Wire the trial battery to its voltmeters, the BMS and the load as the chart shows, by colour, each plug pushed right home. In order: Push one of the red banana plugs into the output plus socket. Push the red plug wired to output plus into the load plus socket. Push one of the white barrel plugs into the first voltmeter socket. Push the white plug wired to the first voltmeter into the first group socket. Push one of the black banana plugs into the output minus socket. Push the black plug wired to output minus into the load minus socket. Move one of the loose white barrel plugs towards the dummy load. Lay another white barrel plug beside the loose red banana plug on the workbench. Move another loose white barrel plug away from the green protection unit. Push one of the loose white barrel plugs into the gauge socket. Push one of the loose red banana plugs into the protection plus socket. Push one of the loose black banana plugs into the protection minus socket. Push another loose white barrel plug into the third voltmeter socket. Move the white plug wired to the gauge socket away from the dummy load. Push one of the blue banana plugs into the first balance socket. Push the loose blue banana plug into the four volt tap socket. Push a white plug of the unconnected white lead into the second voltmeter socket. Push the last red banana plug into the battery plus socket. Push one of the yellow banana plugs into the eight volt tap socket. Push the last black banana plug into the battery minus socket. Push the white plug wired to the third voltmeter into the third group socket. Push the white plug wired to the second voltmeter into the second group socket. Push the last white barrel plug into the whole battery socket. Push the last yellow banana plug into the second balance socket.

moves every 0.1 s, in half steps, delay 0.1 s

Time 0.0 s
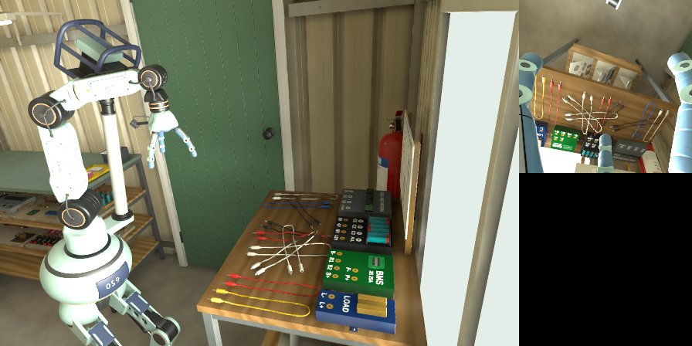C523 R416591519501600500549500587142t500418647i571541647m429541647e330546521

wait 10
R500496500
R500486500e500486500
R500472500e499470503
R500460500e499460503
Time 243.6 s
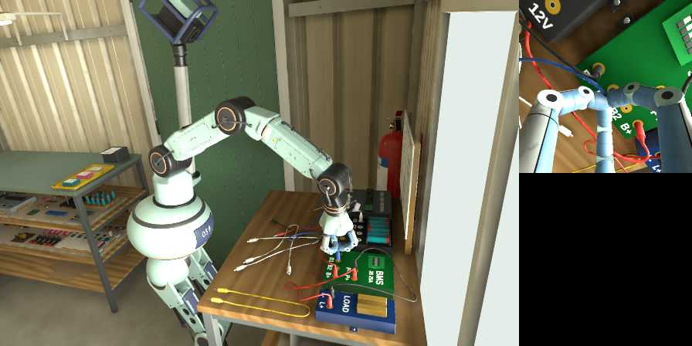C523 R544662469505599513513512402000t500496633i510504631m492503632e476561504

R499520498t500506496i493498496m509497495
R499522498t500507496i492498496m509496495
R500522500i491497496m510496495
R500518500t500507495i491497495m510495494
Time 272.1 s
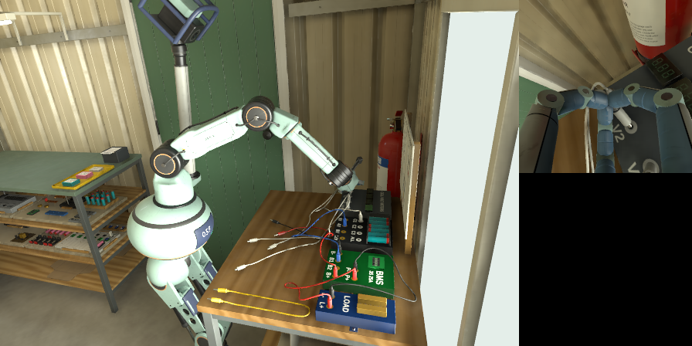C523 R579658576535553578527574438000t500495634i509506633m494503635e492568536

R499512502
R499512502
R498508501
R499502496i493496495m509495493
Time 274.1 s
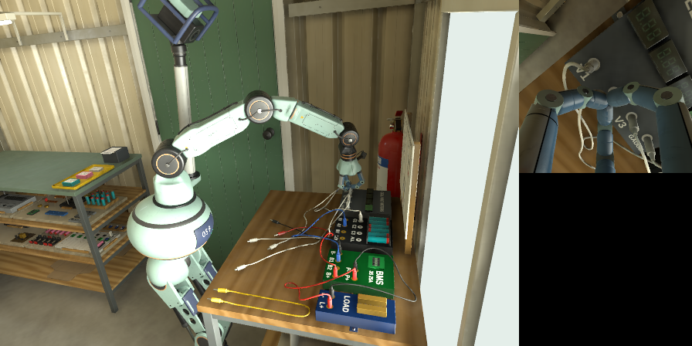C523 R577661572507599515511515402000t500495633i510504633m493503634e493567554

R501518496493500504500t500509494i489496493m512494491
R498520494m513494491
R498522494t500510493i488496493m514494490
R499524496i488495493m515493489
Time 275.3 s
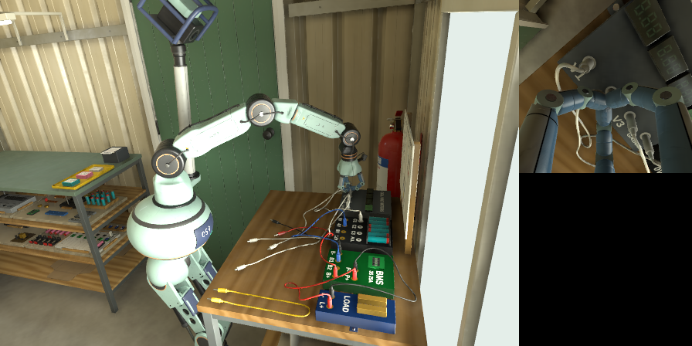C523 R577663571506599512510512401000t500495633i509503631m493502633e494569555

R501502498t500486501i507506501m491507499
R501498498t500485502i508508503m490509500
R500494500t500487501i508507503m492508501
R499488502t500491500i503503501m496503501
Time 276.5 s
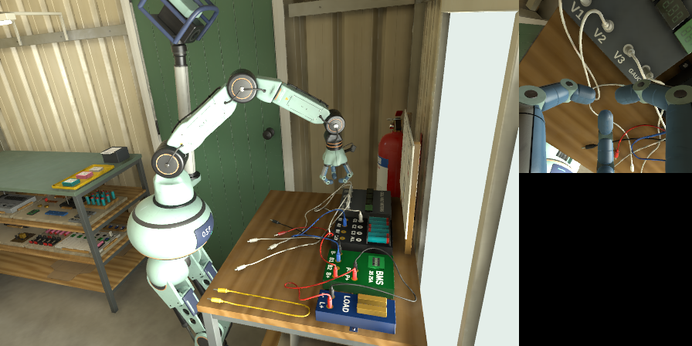C523 R556646556504599510490510401025t500480633i518510633m482510633e477542548

R400490436494534508500
R402496435494534508500
R402500437496536507500
R400504436495538506500
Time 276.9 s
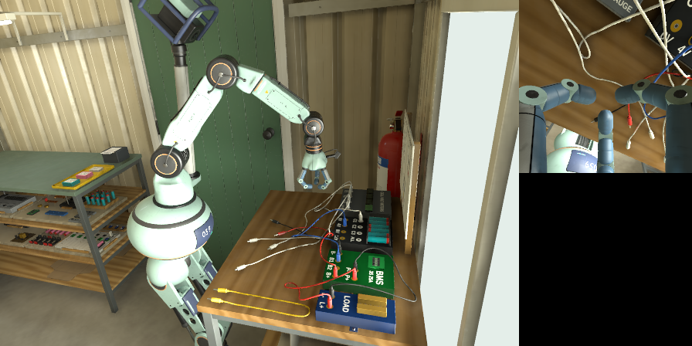C523 R534644542502600506464506407025t500480633i518510633m482510633e463530543

R400510436493540506500
R405514438493540506500
R415518446495538504500
R428522454495536504500
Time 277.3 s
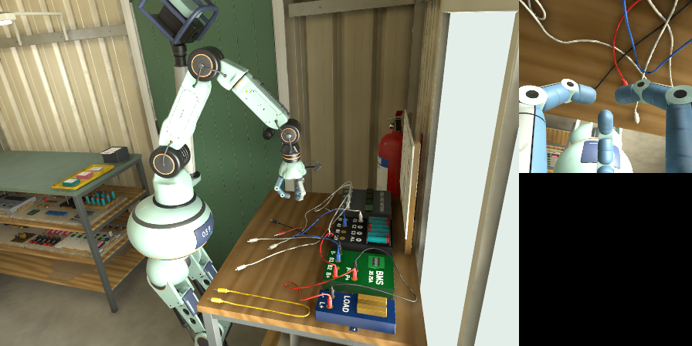C523 R516647530501600503441503419025t500480633i518510633m482510633e454524540

R452522470495526504500
R472518483496518501500
R490510495
R498504499
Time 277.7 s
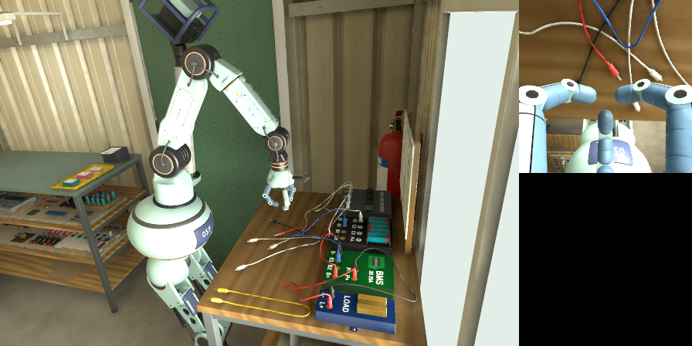C523 R506651524500600500427500431025t500480633i518510633m482510633e451522538

hold
hold
R504518501501496502500
R506540500501492502500
R509560502500490500500
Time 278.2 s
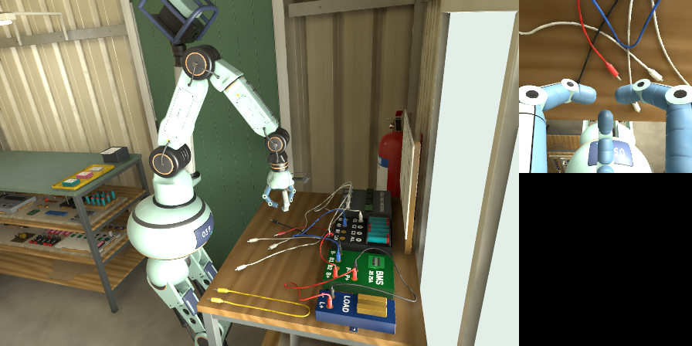C523 R507654524499600500429500430025t500480633i518510633m482510633e454525537

R511574503499486498500
R509576503500488500500
R507570504500490500500
R505558503
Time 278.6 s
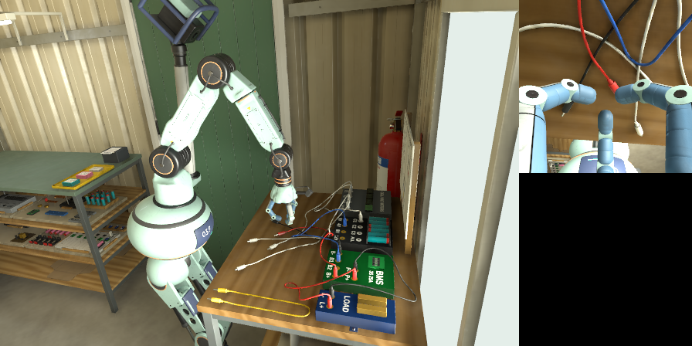C523 R509670525499600500435499424025t500480633i518510633m482510633e466534534

R500544500
R498530501
R498518501
hold
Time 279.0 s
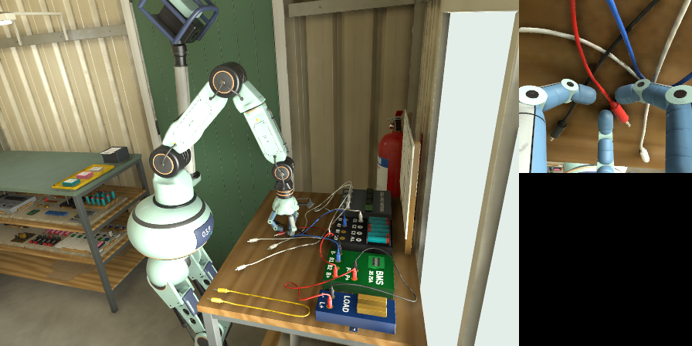C523 R509678525499600500436500423025t500480633i518510633m482510633e471538533

R500502500
hold
hold
Rt500504500i496498500m504497500
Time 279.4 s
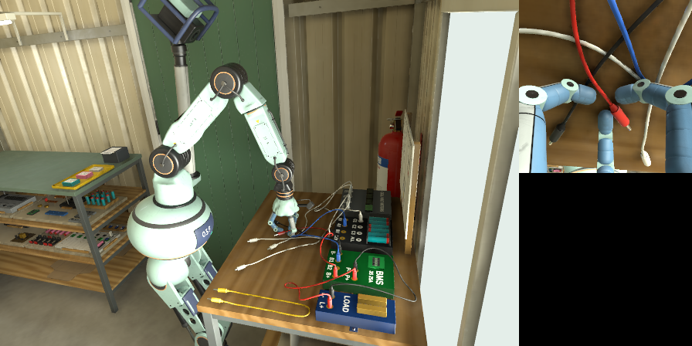C523 R509679525500600500436500423024t500480632i518510633m482510633e471538533

hold
Rt500504500i496498500m505498500
Rt500504500i496498500m505498500
Rt500504500i496498500m505498500
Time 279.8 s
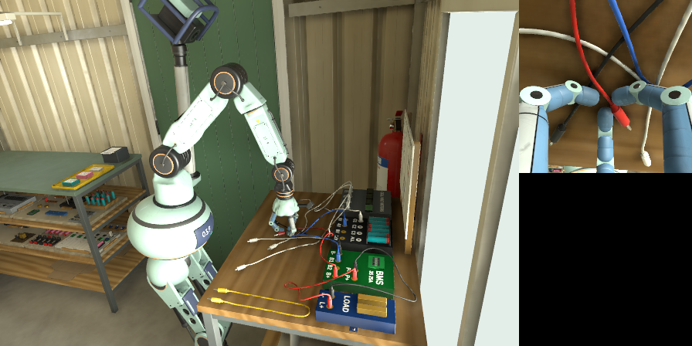C523 R509679525500600500436500423014t500485632i513508633m487507633e471538533

Rt500504500i496498500m505497500
Rt500504500i496497500m505497500
Rt500504500i495497500m505497500
Rt500504500i500500499m505497499
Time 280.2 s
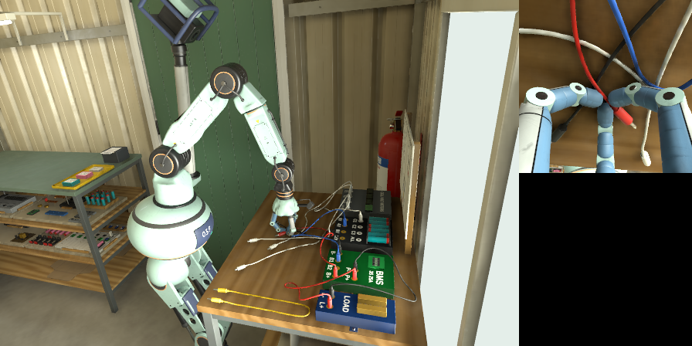C523 R509679525500600500436500423005t500489633i510506634m492504634e471538533

Rt500505500i500500499m506497499
Rt500505500m506497499
Rt500505500m506497499
Rt500506499
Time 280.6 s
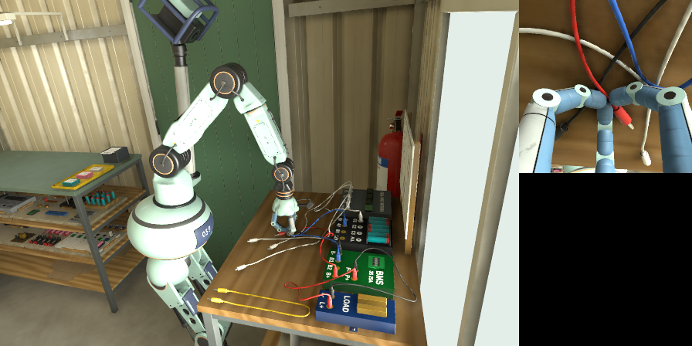C523 R509679525500600500436500423002t500493633i512507634m495502634e471538533

Rt500506499
Rt500507499
Rt500505496i493496496m508496494
Rt500509492i488493491m513492489
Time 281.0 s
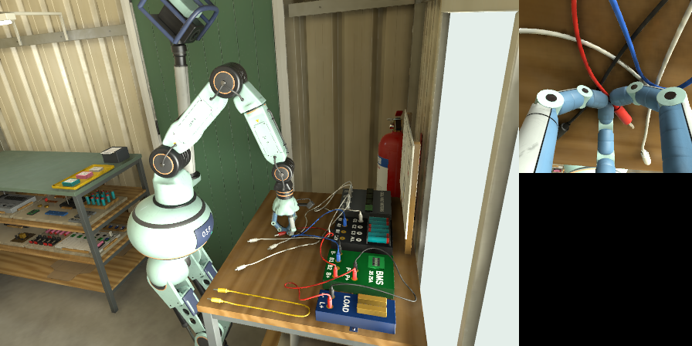C523 R509678525500600500436500423001t500494635i512507634m495504635e471538533

Rt500512490i484491488m517489485
hold
R500498500
R500492500
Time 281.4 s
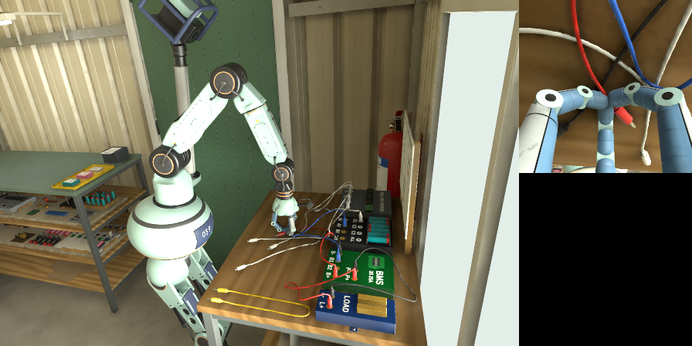C523 R509678525500600500436500423000t500495633i510506633m495503634e471538533

R500478500t500510493i488493491m515491488
R500464500t500507495i492496494m511493492
R500454500t500506496i493496495m510494493
R500446500
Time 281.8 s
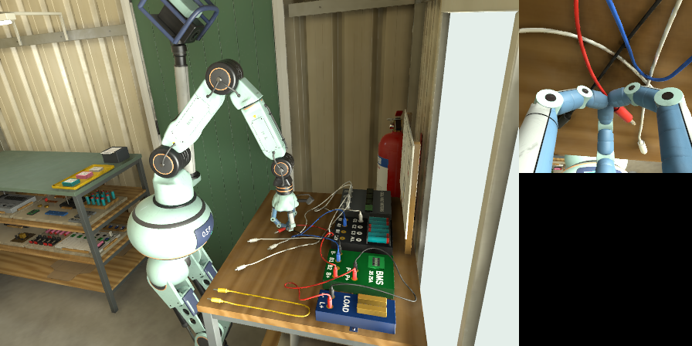C523 R509673525500600500436500423000t500494634i510506633m495503635e468535534

R502440499
R502442499t500507495
R500452500i492496494m511494492
R500466500i493496495m510494492
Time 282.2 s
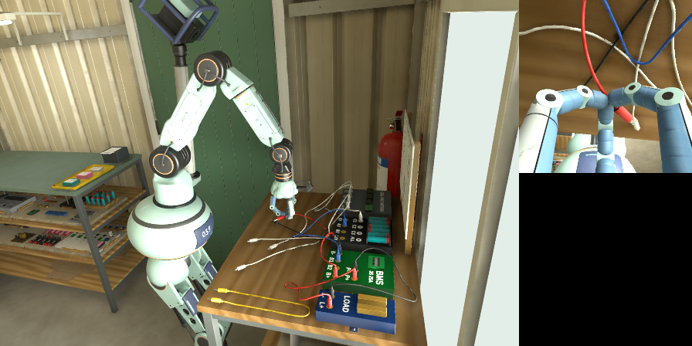C523 R509659525500600500436500423000t500494634i510506633m495503635e458527537

R500482500
hold
hold
hold
R509492489499502498500
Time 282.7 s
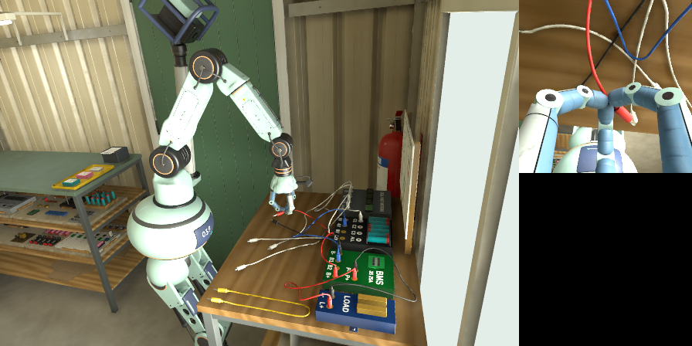C523 R509657525500600500436500423000t500494634i511506633m495503635e456526537

R519482473498504494500
R533472457502504493500
R546464443508502493500
R554462436523496493500
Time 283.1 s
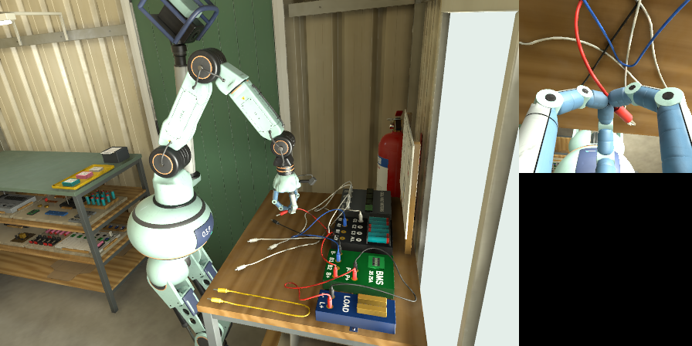C523 R515652518503600501435503424000t500494634i511506633m495503635e455526534

R557464437536488494500
R553474447545480489500i492496494m511494492
R548484457549476481500t500508494i491495493m512493490
R544492466550474473500t500509493i489494492m513492489
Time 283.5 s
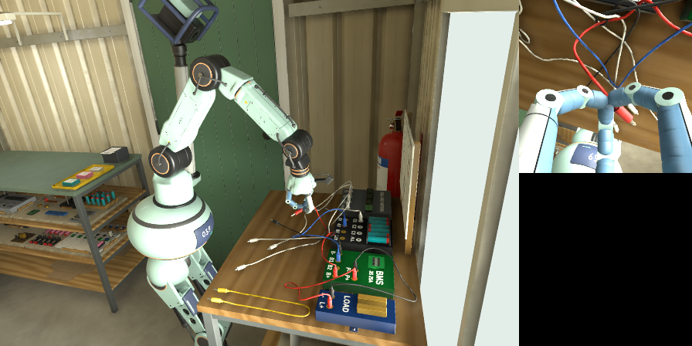C523 R526645506508595529444529422000t500494634i510506633m495503635e461534520

R541498475549474467500t500510492i488493491m515491488
R539506484545476462500t500511492i487493490m516491487
R538512489542478458500t500512491i486492489m517490485
R539518493539480457500
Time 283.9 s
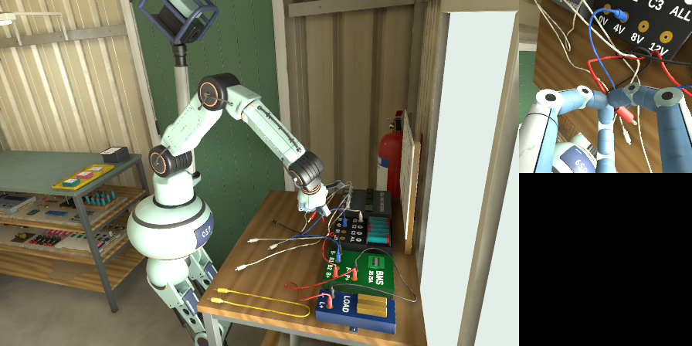C523 R536644502520575562472566430000t500495634i510505633m495503635e468549505

R543524498536482454500
R549530502530482454500
R552532506523484458500
R548532509514488469500
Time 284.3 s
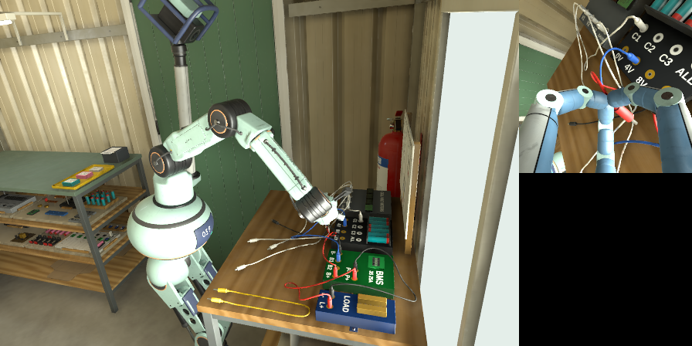C523 R544647502529552580503583445000t500495634i510505633m495503635e473563497

R541528511505492482500
R528518509500496492500
R516512506499500496500t500509493i490495492m513492489
R507506502499500498500t500506495i493497495m510494492
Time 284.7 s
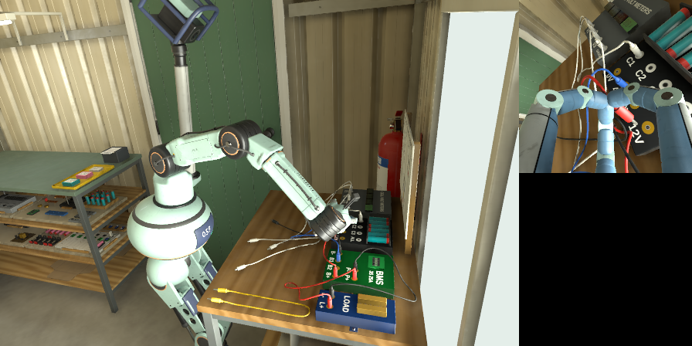C523 R554653504531542585520584451000t500495634i510505633m495503635e479577496

R502502501499500498500
hold
R500500500
R499502498
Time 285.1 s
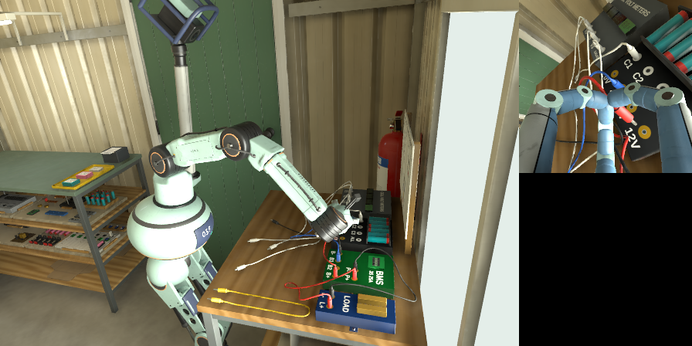C523 R554653504531542585521584450000t500494634i510505633m495503635e479577496

R499508490
R499516484
R499518488
R499514498
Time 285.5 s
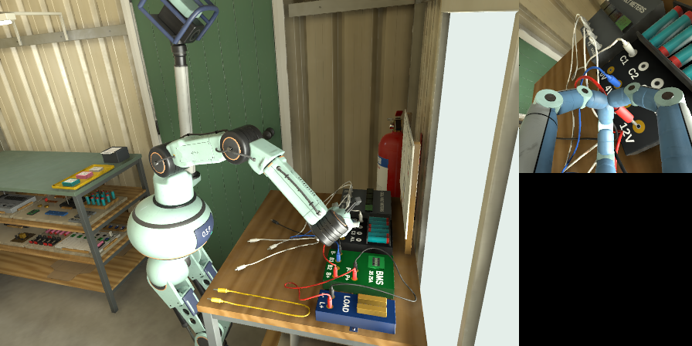C523 R554656502531542585521584450000t500494634i510505633m495503635e479580494

R499510504
R499510504
R499510504
R499508502
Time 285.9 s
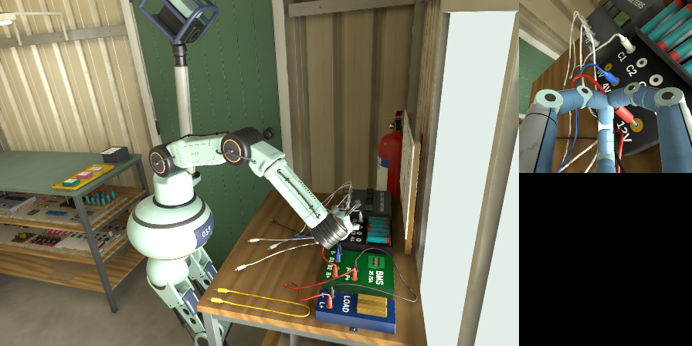C523 R554658502531542585521584450000t500494634i510505633m495503635e479582494

R499504496498500501500
R499500488494500502500
R498498486483500507500t500506496i494497496m509494493
R498500486472500510500i495498497m509495494
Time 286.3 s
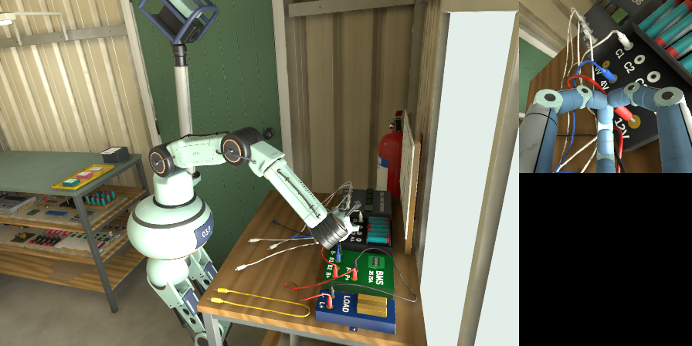C523 R554659501531546583520583447000t500494634i510505633m494503635e479581494

R499502490464500513500
R498504492463500515500i494498496
R498504494463500515500
R499506496463500515500i494499497
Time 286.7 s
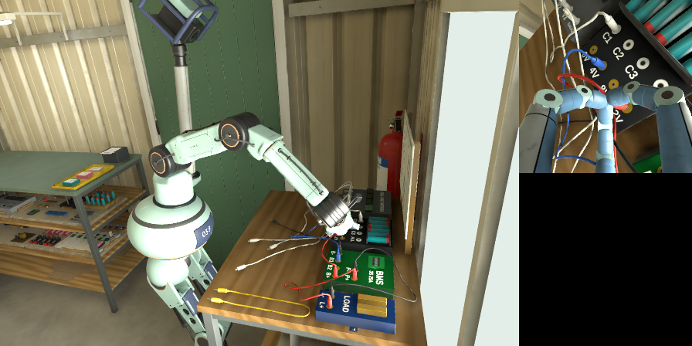C523 R553659498525571566512566425000t500494634i511503633m494503635e478569500

R499506498463500515500
R501506502463498515500
R501504504462498513500
R501502504462500513500i493499496
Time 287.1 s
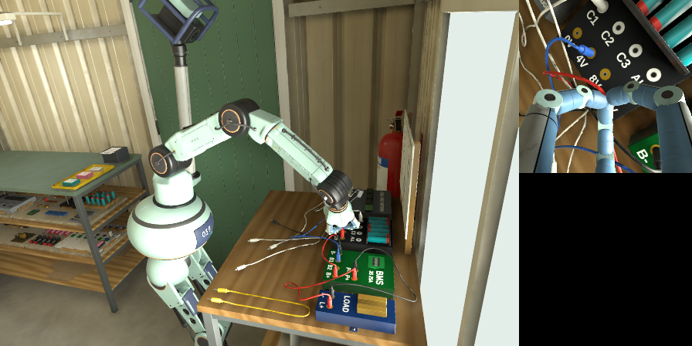C523 R553660498516588544507544410000t500494634i511503633m494503635e479560508

R501504504463500515500i492499496m510495493
R501504504465500515500t500507495i492498495m511494492
R501506502469500513500t500508495i491498495
R500506500474496510500t500509494i490498494m512494490
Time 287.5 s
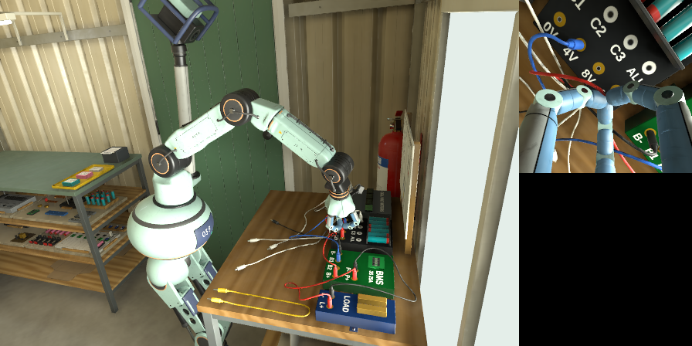C523 R553661498507598520503520402000t500494634i511503632m494503635e480556517

R499508498483474505500i490497494m513493490
R498512499492448502500i489497493m514493489
R497514497498438501500t500510493i488497493
R498516494501436502500i488496492m515492488
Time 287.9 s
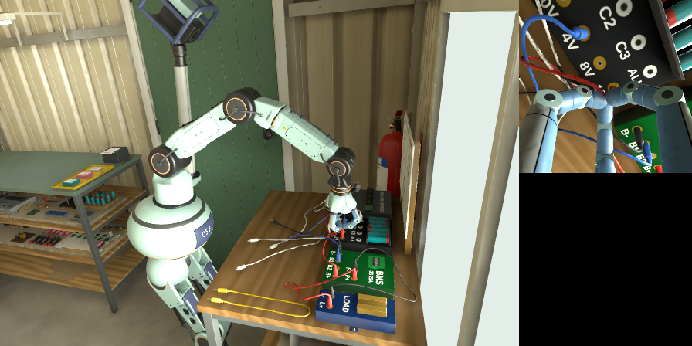C523 R553661497502599513528512405000t500494634i511503632m494502634e481556519

R499518496501436502500t500511492i487496492m516492487
R499520496502436501500i487496492
R499520496502436501500t500512491i487496492m517492486
R501522496500438500500i486495492m518491486
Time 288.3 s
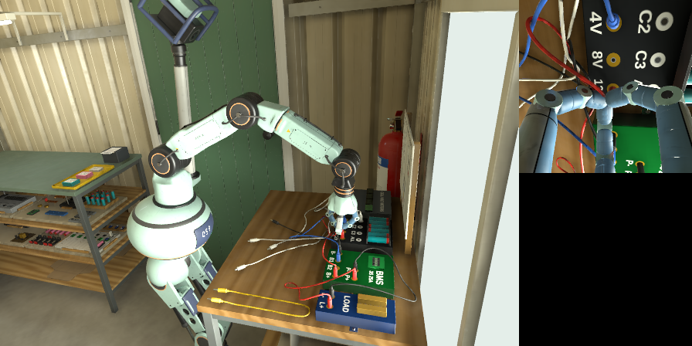C523 R552663496494599513573513433000t500494633i510503630m494502634e484562518

R501518498500436500500m517491486
R501520498501440502500t500511492i488496493m516492487
R501520498501464502500t500509494i491498496m514494490
R501520498501486502500t500507496i494500499m510496494
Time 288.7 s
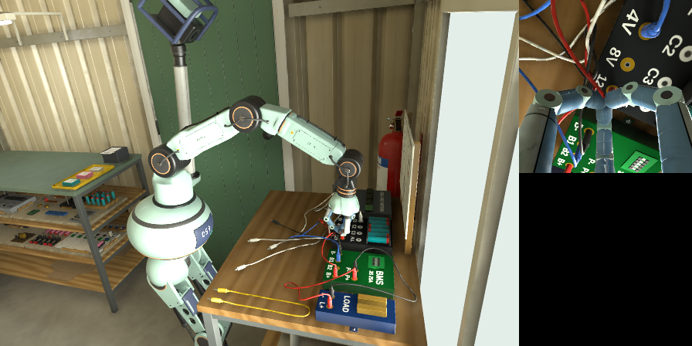C523 R552663496490599509593513464000t500494633i510503630m494501633e485563519

Rt500506497i495500500m509497495
hold
R502518499i495500500
R500514500t500501498i498502501m504500497
R500508500t500493499i503505502m495505498
R502502499t500487501i507507503m490508499
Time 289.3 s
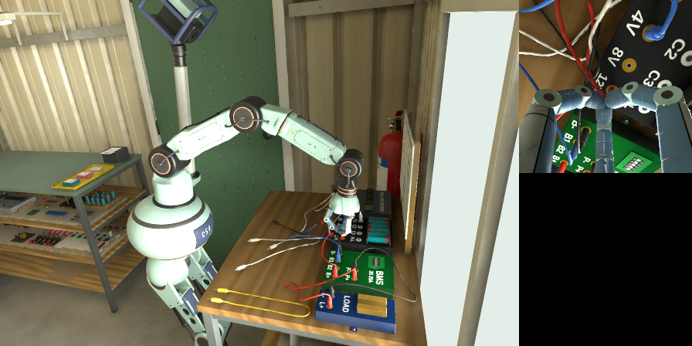C523 R552663496490599508594513467000t500493633i510503630m494502633e486564519

R502496499502500499500t500488502i508508504m489508500
R500492500t500492500i507507503m492506501
R498488499t500498499i503502501m496502500
R495480497i501500500m499501500
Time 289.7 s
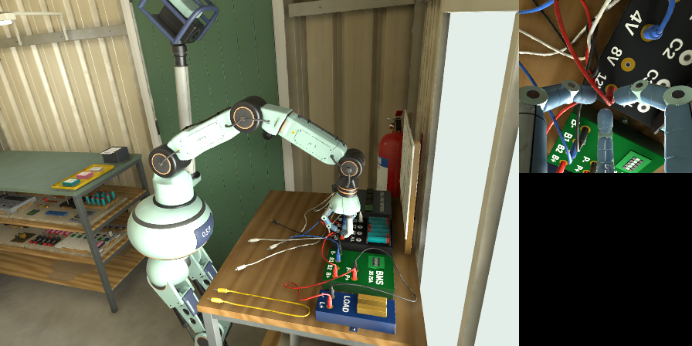C523 R552663496490599509594513467023t500480634i517510633m483509633e485563519

R488466493499504498500i499499500
R463452480498514499500
R435444465497524503500
R415450452497542505500
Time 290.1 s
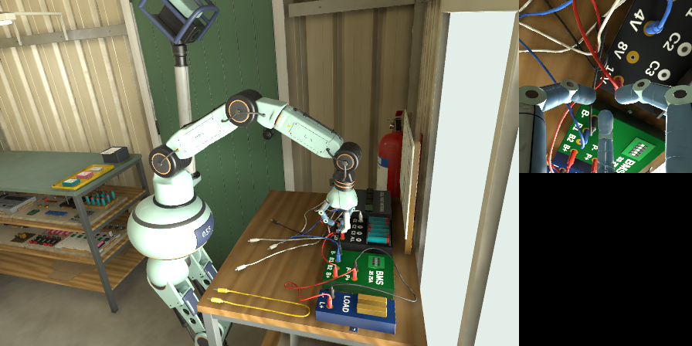C523 R546654492491599509591512460024t500480633i517510633m482510632e478552518

R408464448497558505500
R408476448495564506500
R409482447493564506500
R412488449493564506500
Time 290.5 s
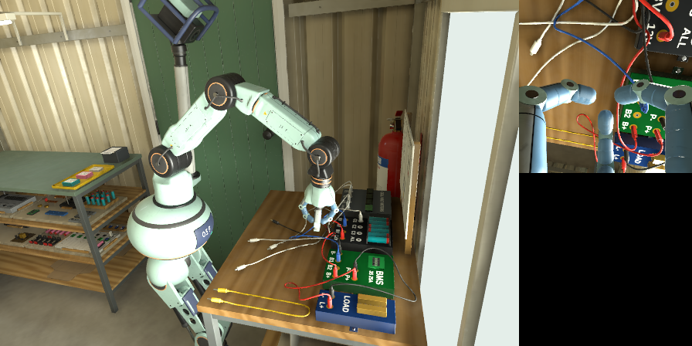C523 R526646481492599510565512425024t500480633i517510633m482510632e465540515

R412492451495564506500
R414494450495564506500
R417496453495564506500
R419498453493564504500
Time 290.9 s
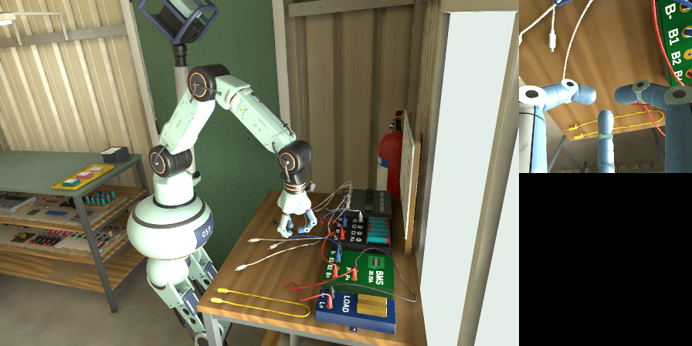C523 R510645471494599510528511405024t500480633i517510633m482510632e458535512

R420500455493564504500
R422502456495564504500
R425504458493564504500
R425506458492564502500
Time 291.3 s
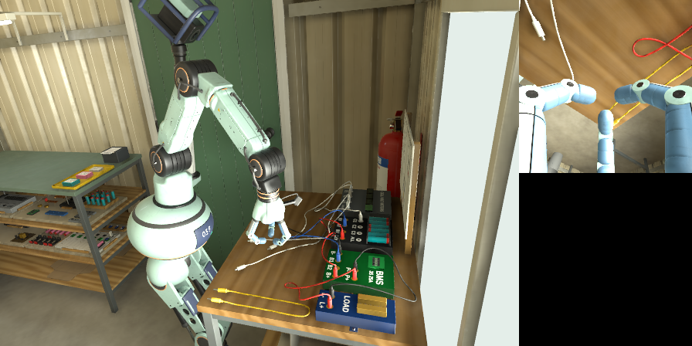C523 R492645461496600508478507403024t500480633i517510633m482510632e449531509

R425506459492564502500
R427508459494564502500
R432510460494564502500
R435512463494564502500
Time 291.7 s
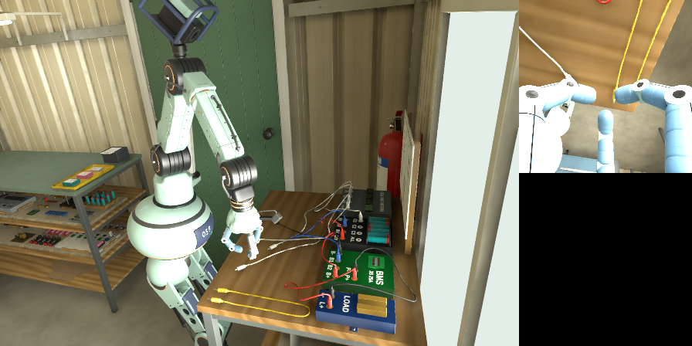C523 R476646451499600505435503424024t500480633i517510633m482510632e442529507

R440514466492562502500
R450516471494558502500
R462516478496550499500
R477514486496534501500
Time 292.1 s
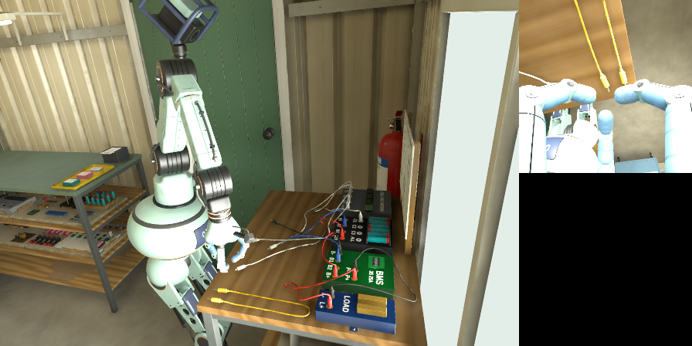C523 R461649443500600501405500468024t500480633i517510633m482510632e436529502

R490510495498520501500
R498506499498510501500
hold
hold
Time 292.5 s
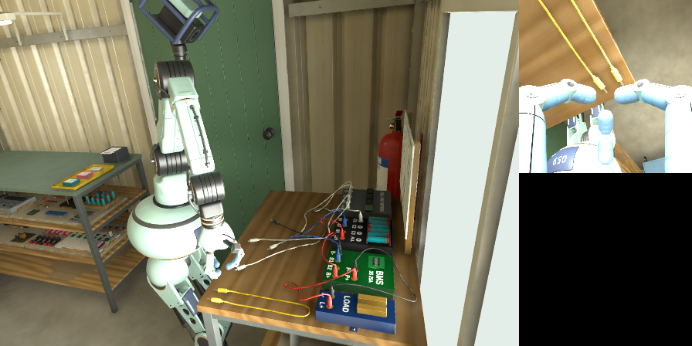C523 R459651441500600500402500481024t500480633i517510633m482510632e436530501

hold
R498516501
R498538499
R499560496500502500500
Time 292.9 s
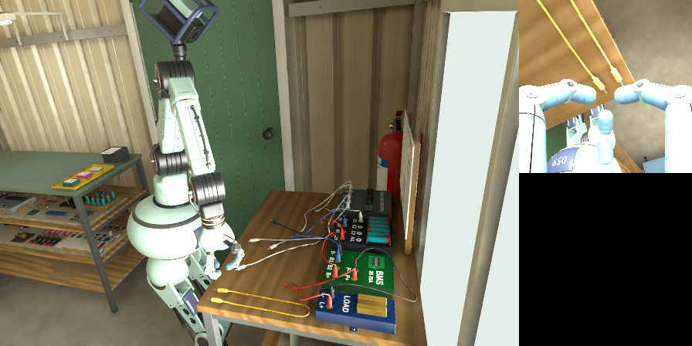C523 R459653442500600500402500481024t500480633i517510633m482510632e436530501

R498574494
R499576496
R499570496500502500500
R498558499
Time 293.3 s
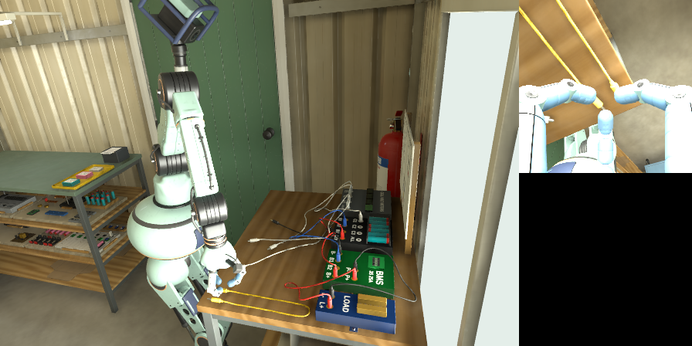C523 R459668441500600500402500482024t500480633i517510633m482510632e440538493

R498544501
R501530502
R501518502
hold
